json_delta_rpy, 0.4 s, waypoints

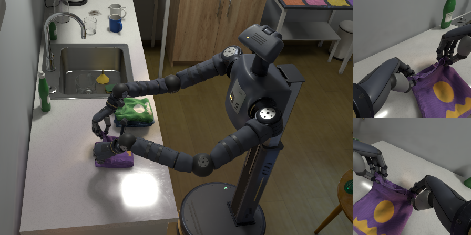R 714 -49 70, -8 38 -92, 100 8 -5, 0, tips 16 41 123, 22 56 126, 4 56 125, -13 50 122, -28 52 110. L 721 71 73, -10 -38 -92, -98 19 3, 0, tips 16 -42 123, 21 -58 126, 3 -55 125, -13 -50 122, -27 -52 110. Base. Camera 841 1321 1434, -24 -71 -66, -97 23 11

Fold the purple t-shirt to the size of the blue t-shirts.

{"right": {"position": {"x": 2.0, "y": 0.5, "z": -2.3}, "rotation": {"roll": 0.3, "pitch": 1.6, "yaw": 0.2}, "thumb": {"thumb_x": 2.1, "thumb_y": 18.4, "thumb_z": -8.2}, "index": {"index_x": -1.3, "index_y": -13.0, "index_z": -5.1}, "middle": {"middle_x": 0.4, "middle_y": -6.1, "middle_z": -2.8}, "ring": {"ring_x": 0.0, "ring_y": -0.1, "ring_z": 0.0}, "little": {"little_x": 0.1, "little_y": 0.0, "little_z": 0.0}}, "left": {"position": {"x": 2.0, "y": 0.0, "z": -3.2}, "rotation": {"roll": 0.2, "pitch": 2.2, "yaw": 0.0}, "thumb": {"thumb_x": 2.0, "thumb_y": -17.6, "thumb_z": -7.5}, "index": {"index_x": -1.2, "index_y": 12.6, "index_z": -5.1}, "middle": {"middle_x": 0.6, "middle_y": 5.9, "middle_z": -2.8}, "ring": {"ring_x": 0.0, "ring_y": 0.1, "ring_z": 0.0}, "little": {"little_x": 0.1, "little_y": 0.0, "little_z": 0.0}}, "base": {"forward": -0.1, "left": 0.0, "turn_left": 0.0}}
